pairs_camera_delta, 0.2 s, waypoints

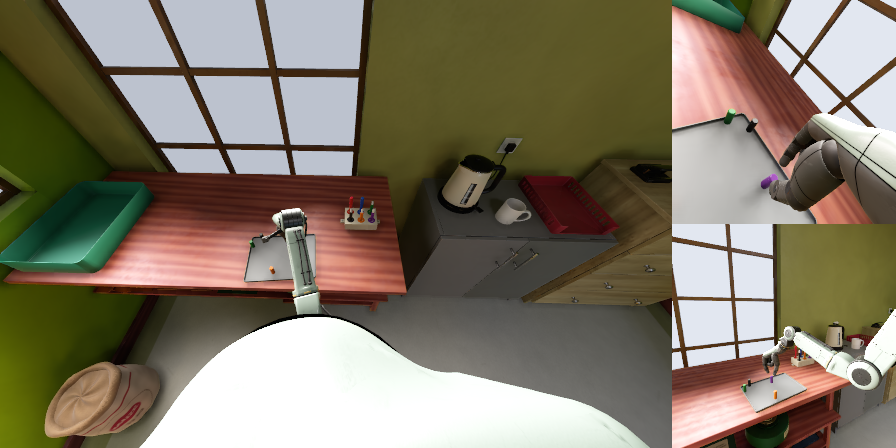R -214 51 948, 0 62 79, -46 -70 55, 13, tips 20 34 149, 21 79 150, 8 52 89, -13 49 80. Camera 1650, 0 -62 -79

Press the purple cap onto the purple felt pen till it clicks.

position x=+0 y=+2 z=+2 grip=-1 thumb thumb_x=+0 thumb_y=+0 thumb_z=+0 index index_x=+0 index_y=+0 index_z=+0 middle middle_x=+0 middle_y=+0 middle_z=+0 ring ring_x=+0 ring_y=+0 ring_z=+0
